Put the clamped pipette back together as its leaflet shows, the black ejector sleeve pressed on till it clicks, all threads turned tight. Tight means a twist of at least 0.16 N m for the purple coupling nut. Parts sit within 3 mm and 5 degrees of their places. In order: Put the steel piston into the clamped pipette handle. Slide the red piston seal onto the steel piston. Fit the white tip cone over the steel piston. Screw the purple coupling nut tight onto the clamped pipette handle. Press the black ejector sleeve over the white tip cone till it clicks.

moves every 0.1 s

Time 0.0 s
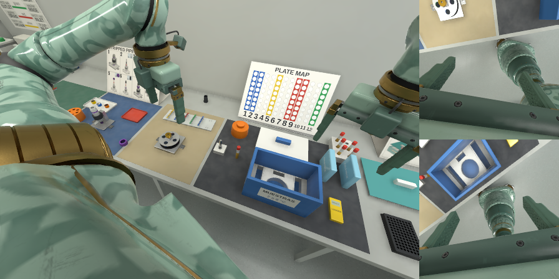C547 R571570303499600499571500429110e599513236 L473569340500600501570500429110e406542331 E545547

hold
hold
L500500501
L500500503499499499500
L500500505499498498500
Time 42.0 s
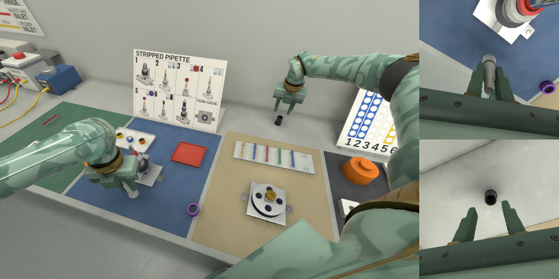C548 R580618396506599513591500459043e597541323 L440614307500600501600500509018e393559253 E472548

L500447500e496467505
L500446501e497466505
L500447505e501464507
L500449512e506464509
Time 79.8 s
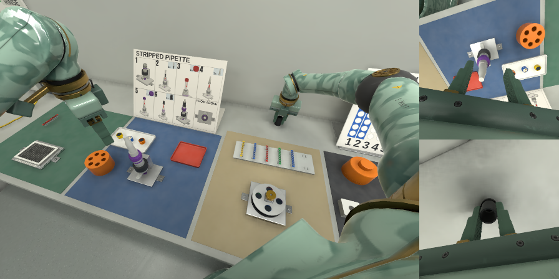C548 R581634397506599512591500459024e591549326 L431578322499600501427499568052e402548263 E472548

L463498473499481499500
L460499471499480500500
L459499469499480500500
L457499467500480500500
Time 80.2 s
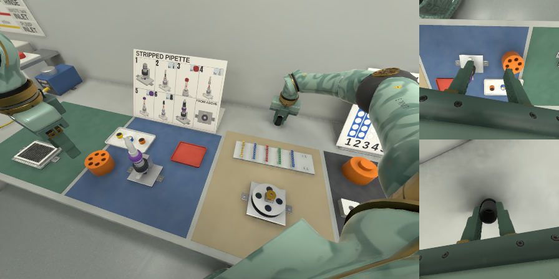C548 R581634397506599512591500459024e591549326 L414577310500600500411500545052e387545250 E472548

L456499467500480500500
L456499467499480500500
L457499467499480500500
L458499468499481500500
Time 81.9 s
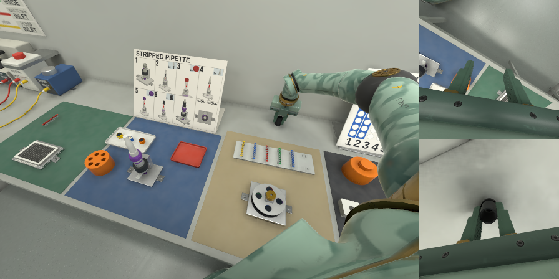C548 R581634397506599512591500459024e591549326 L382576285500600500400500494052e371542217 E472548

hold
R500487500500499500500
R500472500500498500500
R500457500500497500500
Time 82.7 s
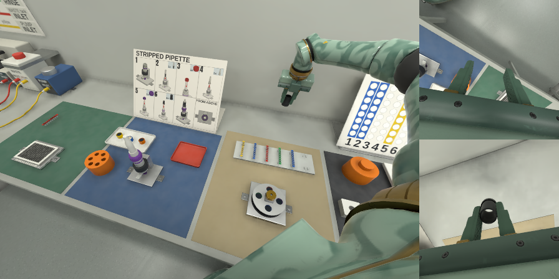C548 R580603396504599514594501466024e599535321 L382576285500600500400500494052e371542217 E472548

R476456488499494500500
R463470482499493500500
R453483477500493500500
R448491475500493500500 L500500500
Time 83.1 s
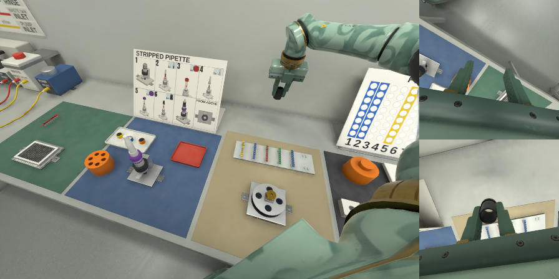C548 R564592388504599514597500476024e601530320 L382576285500600500400500494052e371542217 E472548

R448492475499493500500
R447493475499492501500
R447492474500492501500
R449493474500493501500
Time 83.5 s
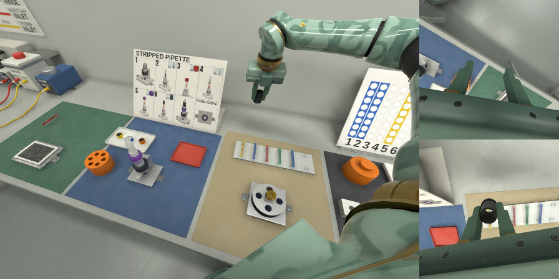C548 R542588378502599515599500486024e596527322 L382576285500600500400500494052e371542217 E472548

R449492474499493500500
R447493474499492500500e473488511
R447492474500492500500
R448492474500493501500
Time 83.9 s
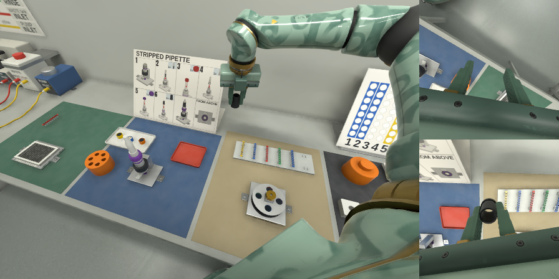C548 R520586367501599515600499497024e586523327 L382576286500600500400500494052e371542217 E472548

R449492474500493501500
R449493475499493501500
R449492475499493501500
R449492475500492500500
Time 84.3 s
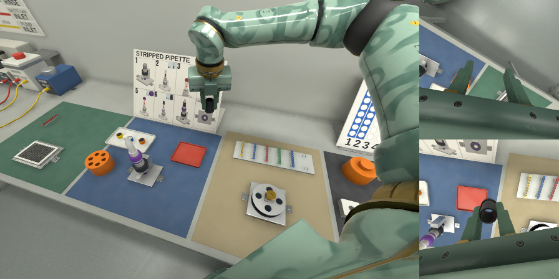C548 R498583356499599514600500508024e571520332 L382576285500600500400500494052e371542217 E472548

R449492475501492500500
R449492474500493501500
R449492474500493501500
R450492475500492501500
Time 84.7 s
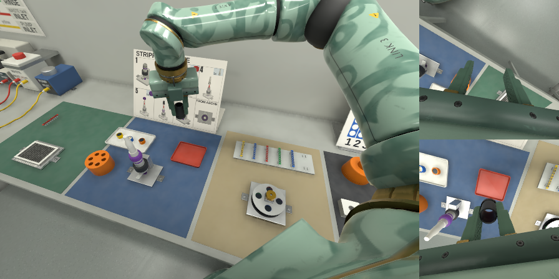C548 R476579346498599514598500519024e552517332 L382576285500600500400500494052e371542217 E472548

R449492474500492500500
R449492474500493500500
R449492475500493501500
R450492475500493501500
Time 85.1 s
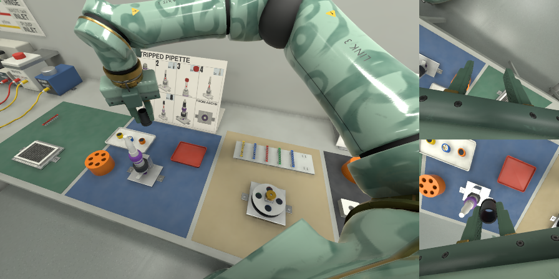C548 R455576335497599513596499529024e531516328 L382576286500600500400500494052e371542217 E472548

R455493477501493501500
R468501484501495501500
R483508492500497501500
R494508497
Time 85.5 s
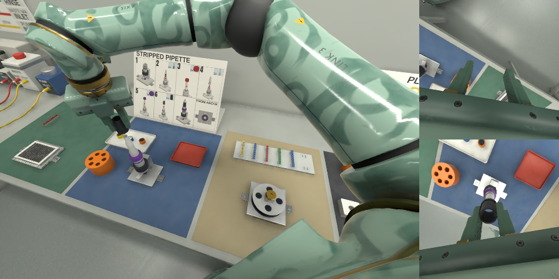C548 R443578329495599513594500535024e518517323 L382576286500600500400500494052e371542217 E472548

R499503500
hold
hold
R501503498
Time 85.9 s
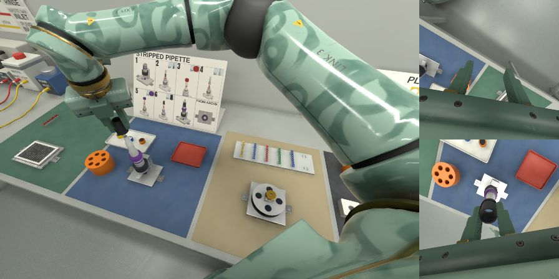C548 R443578329495599513594500535024e517518323 L382576286500600500400500494052e371542217 E472548

R501507496
R501508496
R501509498
R501514500
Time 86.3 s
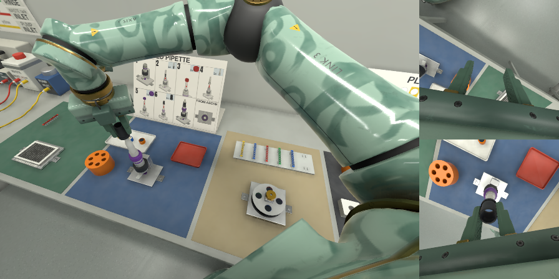C548 R443582328495599513594500535024e517519323 L382576286500600500400500494052e371542217 E472548

R501520500
R500524499
R500526499
R501524500
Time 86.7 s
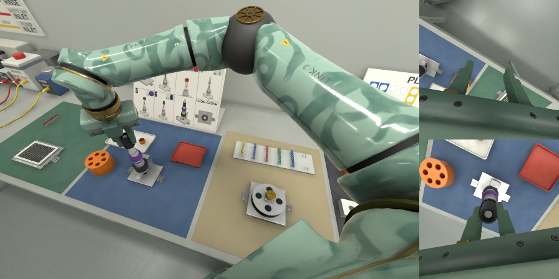C548 R443593328495599513594500535024e517525324 L382576285500600500400500494052e371542217 E472548

R501521499
R500515499
R500510500
R501508500
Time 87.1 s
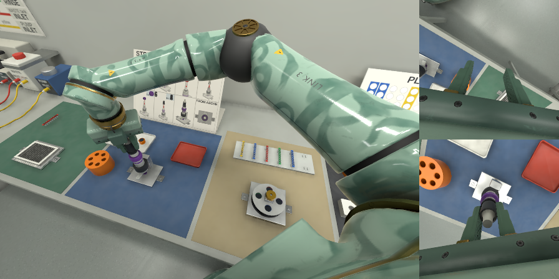C548 R443598328495599513594500535024e516529325 L382576286500600500400500494052e371542217 E472548

R501509499
hold
R501509499
hold
hold
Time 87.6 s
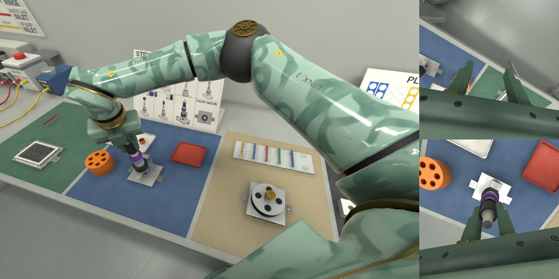C548 R443598329495599514594500535024e516529325 L381576286500600500400500494052e371542218 E472548

R501505499
R501502499
R501499499
R501497499
hold
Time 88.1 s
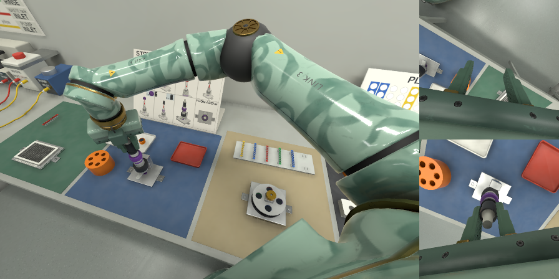C548 R443598328495599513594500535024e516529325 L382576285500600500400500494052e371542217 E472548

hold
R501497499500500500516
hold
hold
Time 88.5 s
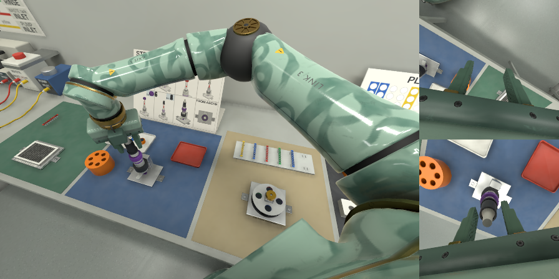C548 R443598328495599513594500535040e516528325 L382576286500600500400500494052e371542217 E472548

hold
R500493500
R500481500
R501467499
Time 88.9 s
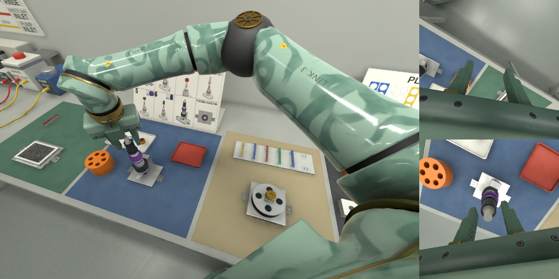C548 R443592328495599513594500535040e517526324 L382576285500600500400500494052e371542217 E472548

R502454499e504476497
R511453504500503500506e513474500
R526462511500506500500e525478506
R540475517500509500508
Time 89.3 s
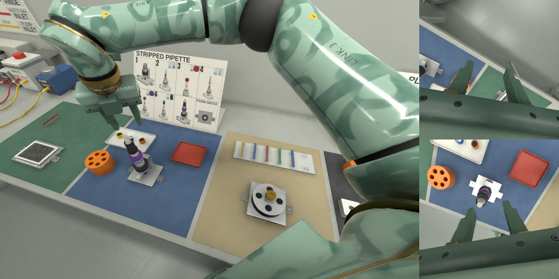C548 R450575331495599514595500530054e523516325 L382576285500600500400500494052e371542217 E472548

R549487521500511500500
R552495521500512499508
R551497521499511499500
R544497518499510499504
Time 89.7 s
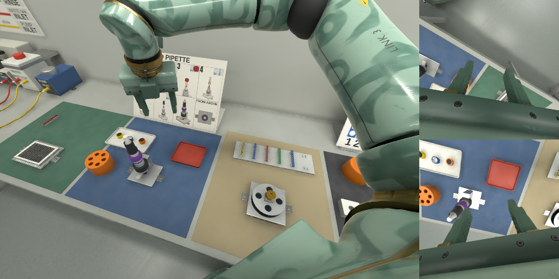C548 R471572340498599514599500514067e542513330 L382576285500600500400500494052e371542217 E472548

R535498514500508499500
R521499508500505499500
R509500503
hold
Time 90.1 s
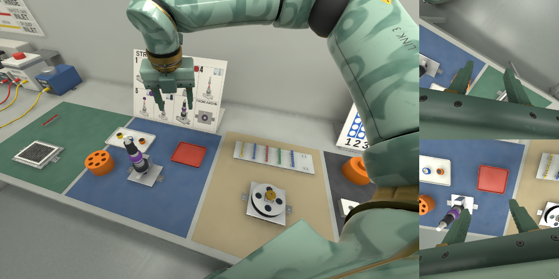C548 R478572343499599514600500508066e551512331 L382576285500600500400500494052e371542217 E472548

hold
hold
hold
hold
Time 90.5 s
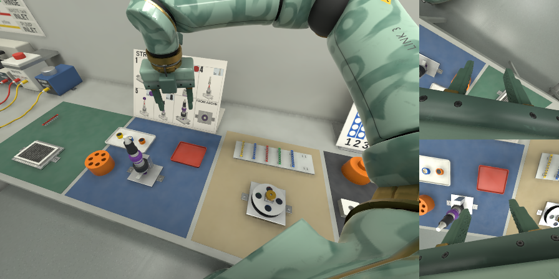C548 R478572343499599514600500508066e551512331 L382576286500600500400500494052e371542217 E472548

hold
hold
hold
hold
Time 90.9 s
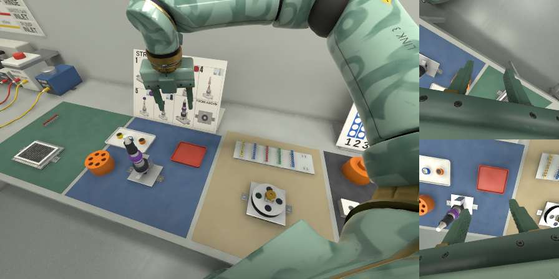C548 R478572343499599514600499508066e551512331 L382576286500600500400500494052e371542217 E472548

done
